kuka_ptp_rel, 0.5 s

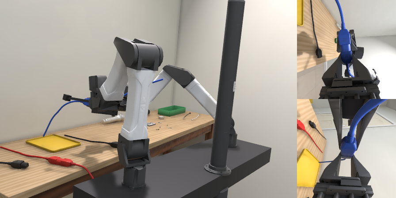R joints 30 48 95 -61 48 104, 490 119 211, 31 95 10, 11 -14 98, 29. L joints 16 -4 148 -40 51 -99, 445 111 214, 55 -82 -18, 10 -15 98, 29. Camera -497 936 439, 63 -76 -15, -76 -64 7

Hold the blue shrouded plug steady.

R: PTP_REL {A1 0.47, A2 0.00, A3 0.00, A4 0.02, A5 1.48, A6 0.07}
R: GRIP(19.0)
L: PTP_REL {A1 -0.84, A2 -0.01, A3 0.00, A4 -0.04, A5 -0.91, A6 -0.08}
L: GRIP(19.0)
